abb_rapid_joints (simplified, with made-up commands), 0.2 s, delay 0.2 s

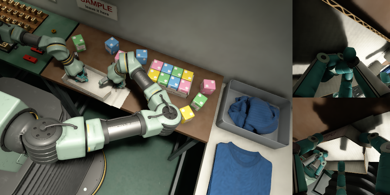R joints 70 56 -81 113 -113 78 6, 442 -188 50, 3 42 -91, -90 -39 -21, 79, tips 0 -48 147, 42 23 146, -41 24 146. L joints 67 21 -89 107 -131 76 29, 410 -60 -6, -1 -43 -90, 83 -52 23, 35, tips 0 -32 99, -16 8 123, 15 21 106. Torso joints 395. Base. Camera 5 -469 907, 44 8 -90, 36 -93 9
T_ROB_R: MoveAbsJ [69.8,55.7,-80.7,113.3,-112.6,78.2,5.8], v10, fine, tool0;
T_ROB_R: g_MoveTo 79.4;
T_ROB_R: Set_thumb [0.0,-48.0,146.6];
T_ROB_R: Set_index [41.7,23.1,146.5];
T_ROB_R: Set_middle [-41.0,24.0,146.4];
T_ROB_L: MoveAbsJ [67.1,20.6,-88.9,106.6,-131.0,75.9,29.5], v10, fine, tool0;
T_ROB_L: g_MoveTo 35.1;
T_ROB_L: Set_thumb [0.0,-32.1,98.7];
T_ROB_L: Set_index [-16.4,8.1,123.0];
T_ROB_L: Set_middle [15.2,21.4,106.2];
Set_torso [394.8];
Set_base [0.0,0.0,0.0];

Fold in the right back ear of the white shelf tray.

T_ROB_R: MoveAbsJ [70.1,49.9,-80.9,114.1,-116.2,78.9,12.6], v150, fine, tool0;
T_ROB_R: g_MoveTo 80.0;
T_ROB_R: Set_thumb [0.0,-47.1,146.2];
T_ROB_R: Set_index [41.5,25.0,146.5];
T_ROB_R: Set_middle [-41.3,24.3,146.4];
T_ROB_L: MoveAbsJ [65.3,20.6,-89.5,105.2,-131.2,74.6,28.8], v60, fine, tool0;
T_ROB_L: g_MoveTo 19.4;
T_ROB_L: Set_thumb [0.0,-8.1,128.7];
T_ROB_L: Set_index [14.6,-19.9,29.0];
T_ROB_L: Set_middle [0.2,5.5,27.3];
